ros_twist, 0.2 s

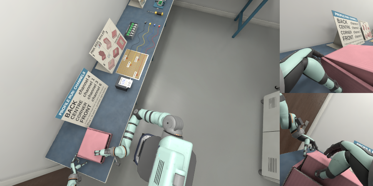R 463 112 105, 49 41 -77, 83 6 55, 48, tips 13 9 105, 18 69 105, 4 69 105. L 596 186 53, -18 -75 -64, -93 33 -13, 61, tips 13 11 103, 13 -90 104, 5 -37 63. Base. Camera 209 -79 1175, 12 -32 -94, -94 -33 0

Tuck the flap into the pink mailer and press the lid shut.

right_twist: {linear: {x: -0.042, y: 0.001, z: -0.025}, angular: {x: -0.02, y: 0.42, z: 0.01}}
right_gripper: {position: 0.042}
right_thumb: {thumb_x: -0.005, thumb_y: 0.006, thumb_z: 0.000}
right_index: {index_x: 0.000, index_y: 0.000, index_z: 0.000}
right_middle: {middle_x: 0.000, middle_y: 0.000, middle_z: 0.000}
left_twist: {linear: {x: 0.020, y: 0.005, z: 0.001}, angular: {x: 0.00, y: 0.00, z: 0.04}}
left_gripper: {position: 0.057}
left_thumb: {thumb_x: 0.000, thumb_y: 0.000, thumb_z: 0.000}
left_index: {index_x: 0.000, index_y: 0.000, index_z: 0.000}
left_middle: {middle_x: 0.000, middle_y: 0.000, middle_z: 0.000}
cmd_vel: {linear: {x: 0.000, y: 0.000}, angular: {z: 0.00}}
